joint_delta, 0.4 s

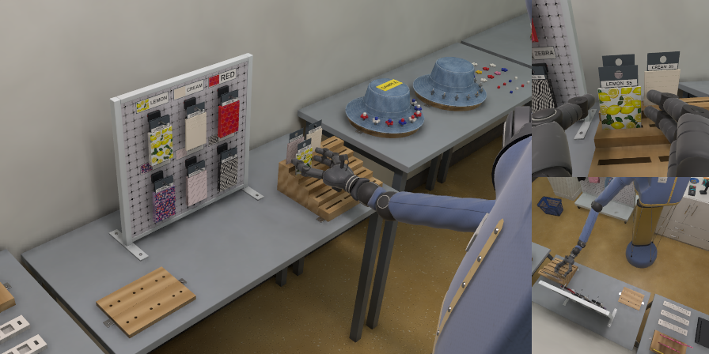R joints -13 42 11 68 18 12 146, 662 -984 911, 89 -46 -1, -46 -88 -12, 84, tips 0 -54 177, 15 53 178, -15 53 178. Torso joints 915. Base. Camera 221 834 2076, 26 -79 -56, -94 -34 5

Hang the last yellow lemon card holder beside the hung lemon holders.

R516506489484500500504501t500500500i500500500m500500500 B500500500
